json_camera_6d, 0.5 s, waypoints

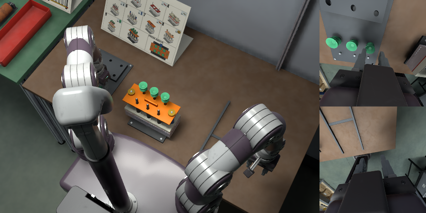R 336 208 1377, 3 47 88, 86 44 -26, 46. L -255 -89 1738, 3 47 88, 86 44 -27, 38. Base. Camera 1573, -3 -46 -89
{"right": {"position": [0.336, 0.208, 1.377], "rotation": [0.515, -0.762, 0.392, 0.857, 0.444, -0.262], "gripper": 0.046}, "left": {"position": [-0.255, -0.089, 1.738], "rotation": [0.513, -0.765, 0.390, 0.858, 0.438, -0.269], "gripper": 0.038}, "base": [0.000, 0.000, 0.000]}

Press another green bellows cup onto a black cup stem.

{"right": {"position": [0.336, 0.209, 1.377], "rotation": [0.515, -0.762, 0.393, 0.857, 0.444, -0.262], "gripper": 0.046}, "left": {"position": [-0.263, -0.087, 1.749], "rotation": [0.513, -0.767, 0.386, 0.858, 0.442, -0.263], "gripper": 0.038}, "base": [0.000, 0.000, 0.000]}
